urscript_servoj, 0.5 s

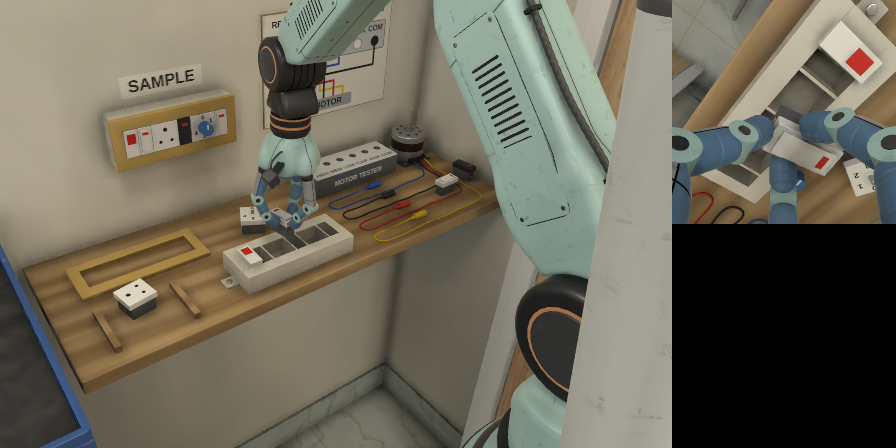R joints 17 26 100 5 46 -15, 471 -139 949, 0 3 -100, 100 -10 0, 19, tips 0 -16 146, 17 10 146, -15 8 146. Torso joints 278. Base. Camera -56 456 1470, 49 -67 -56, -79 -61 5
servoj([0.2955, 0.4619, 1.7453, 0.0920, 0.8107, -0.2577])
rq_move(221)
set_thumb([0.000, -0.016, 0.146])
set_index([0.017, 0.010, 0.146])
set_middle([-0.015, 0.008, 0.146])
set_torso([0.278])
set_base([0.000, 0.000, 0.0000])

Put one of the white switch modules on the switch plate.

servoj([0.2099, 0.4834, 1.7523, 0.0877, 0.7703, -0.0043])
rq_move(247)
set_thumb([0.000, -0.006, 0.141])
set_index([-0.002, 0.003, 0.136])
set_middle([0.004, 0.003, 0.137])
set_base([0.000, 0.000, -0.0001])
